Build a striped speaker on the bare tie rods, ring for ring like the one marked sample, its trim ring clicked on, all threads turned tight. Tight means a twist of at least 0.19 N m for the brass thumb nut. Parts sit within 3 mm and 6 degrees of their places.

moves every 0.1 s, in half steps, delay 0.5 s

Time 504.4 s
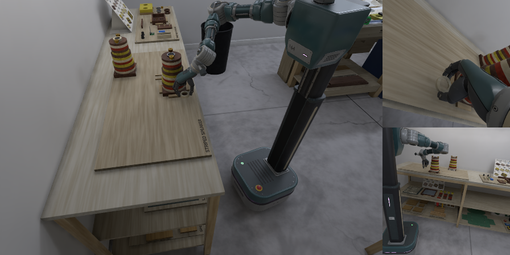C545 R490660474500600500400500498044t516516625i524574626m506575626r490541561l478540555e537590551

R471404562500494498500
R456436591500492498500t500502500
R446470607500492500500
R446494607
R458516583500496500500t500506499m500498499
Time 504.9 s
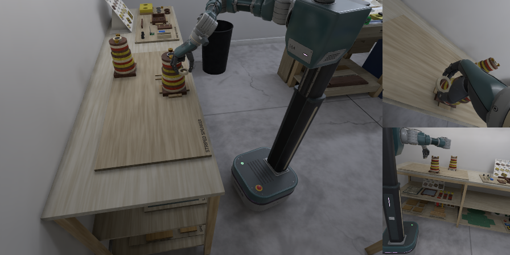C545 R489626475500600500400500493044t516516625i524574626m506575626r490541563l479540557e539577556

R474528553t501507499i499498500m500497499r500500498l500500499
R488528525t501508499i499497499r500500497l500500498
R499520508m500496499
Rt500506499l500501498
R505502497
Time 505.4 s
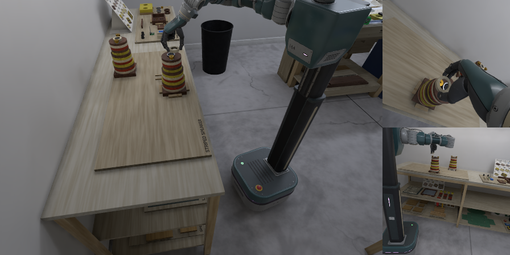C545 R477612498500600500401500488044t515515625i524574626m506575626r490541563l479540557e550574567

Rt500508499i500496500m500496499r499501498
Rt500510499i500495500m500495499l500501498
Rt500511499r500501497
Rt500510499l500501498
R502504498t500507499i499497499m500496499
